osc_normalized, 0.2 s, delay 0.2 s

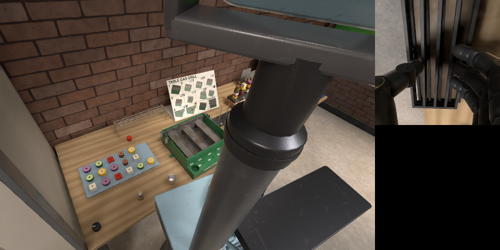R 466 -544 54, 0 0 -100, 99 12 0, 45, tips 0 -35 176, 30 32 178, 0 33 178, -30 33 179. Base. Camera -126 310 947, 63 -37 -68, -43 -90 9

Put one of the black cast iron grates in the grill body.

[0.000, 0.000, 0.000, 0.000, 0.000, 0.000, 0.41, 0.000, 0.000, 0.000, 0.000, 0.000, 0.000, 0.000, 0.000, 0.000, 0.000, 0.000, 0.000, 0.000, 0.000, 0.000]
